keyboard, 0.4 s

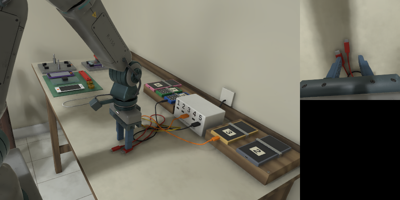R -45 438 597, 1 100 0, -57 1 83, 41. Base. Camera 1278, 3 44 90, 100 -8 0

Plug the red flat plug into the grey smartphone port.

> d8 s10
